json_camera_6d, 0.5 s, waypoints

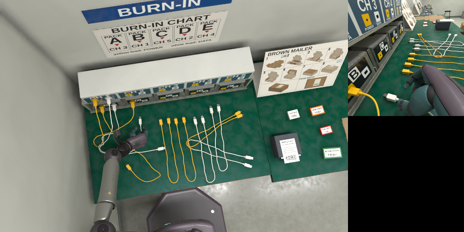R -173 64 1539, -5 -48 88, 100 -7 1, 14, tips 15 26 124, 15 67 126, 6 43 74, -10 40 66, -21 39 59. Base. Camera 1581, 0 -19 -98
{"arm": {"position": [-0.173, 0.064, 1.539], "rotation": [-0.056, -0.874, -0.483, 0.997, -0.071, 0.013], "gripper": 0.014, "thumb": [0.015, 0.026, 0.124], "index": [0.015, 0.067, 0.126], "middle": [0.006, 0.043, 0.074], "ring": [-0.010, 0.040, 0.066], "little": [-0.021, 0.039, 0.059]}, "base": [0.000, 0.000, 0.000]}

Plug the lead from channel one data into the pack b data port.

{"arm": {"position": [-0.176, 0.050, 1.562], "rotation": [-0.058, -0.864, -0.500, 0.996, -0.081, 0.024], "gripper": 0.014, "thumb": [0.015, 0.026, 0.124], "index": [0.015, 0.067, 0.125], "middle": [0.006, 0.043, 0.074], "ring": [-0.010, 0.040, 0.066], "little": [-0.021, 0.040, 0.059]}, "base": [0.000, 0.000, 0.000]}
